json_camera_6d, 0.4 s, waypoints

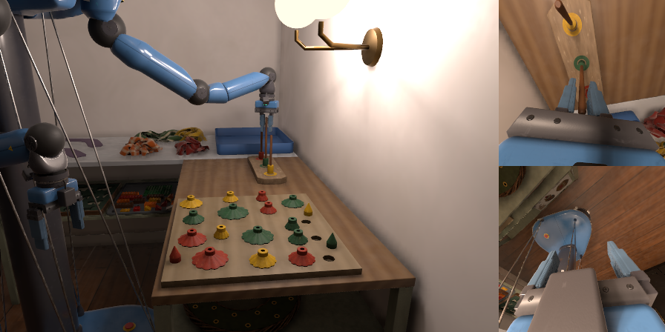R -441 157 802, -1 96 29, -31 27 -91, 94. L 74 -163 1500, -1 96 29, -96 -9 27, 24. Base. Camera 1276, 1 -96 -29
{"right": {"position": [-0.441, 0.157, 0.802], "rotation": [0.951, 0.097, -0.293, -0.309, 0.271, -0.912], "gripper": 0.094}, "left": {"position": [0.074, -0.163, 1.500], "rotation": [-0.287, 0.276, -0.917, -0.958, -0.094, 0.272], "gripper": 0.024}, "base": [0.000, 0.000, 0.000]}

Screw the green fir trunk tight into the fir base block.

{"right": {"position": [-0.441, 0.158, 0.802], "rotation": [0.951, 0.097, -0.293, -0.309, 0.271, -0.912], "gripper": 0.094}, "left": {"position": [0.075, -0.163, 1.500], "rotation": [0.558, 0.245, -0.793, -0.830, 0.157, -0.536], "gripper": 0.024}, "base": [0.000, 0.000, 0.000]}
